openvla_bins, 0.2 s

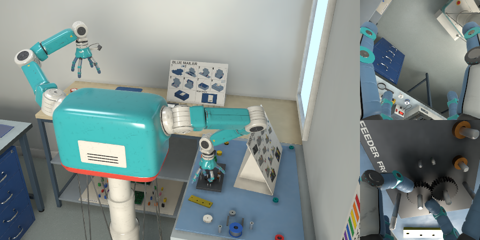R 138 294 1798, 2 90 44, 37 40 -84, 25, tips 0 -19 111, 95 0 109, 0 19 111, -82 0 120. L -485 -255 1849, 0 87 49, 98 10 -19, 126, tips 0 73 123, 73 0 123, 0 -73 123, -73 0 123. Base. Camera 1175, 0 -87 -49

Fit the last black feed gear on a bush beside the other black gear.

128 128 128 128 128 128 61 128 125 129 128 128 128 128 132 129 128 128 128 128 128 128 128 128 128 255 128 128 128 128 128 128 128 128 128 128 128 128 128 128 128
